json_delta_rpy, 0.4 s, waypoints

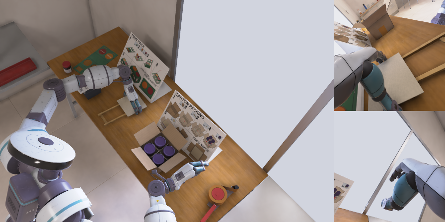R 692 -358 360, 80 -19 -57, 56 -13 82, 44, tips 21 14 153, 22 102 155, 9 54 93. L 762 364 12, -1 -2 -100, 7 100 -2, 119, tips 22 29 143, 30 -142 147, 6 -141 148. Base. Camera 139 -677 1828, 36 40 -84, 78 -62 5

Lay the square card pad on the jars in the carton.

{"right": {"position": {"x": 0.2, "y": 0.0, "z": -0.1}, "thumb": {"thumb_x": 0.2, "thumb_y": 0.3, "thumb_z": 0.0}, "middle": {"middle_x": 0.0, "middle_y": 0.0, "middle_z": 0.1}}, "left": {"position": {"x": 0.4, "y": -0.2, "z": 15.1}, "rotation": {"roll": 0.1, "pitch": 0.0, "yaw": 0.0}, "thumb": {"thumb_x": -0.4, "thumb_y": -0.9, "thumb_z": 0.3}, "index": {"index_x": -0.1, "index_y": 5.4, "index_z": 2.4}, "middle": {"middle_x": 0.0, "middle_y": 2.2, "middle_z": 0.6}}, "base": {"forward": 0.0, "left": 0.1, "turn_left": 0.0}}
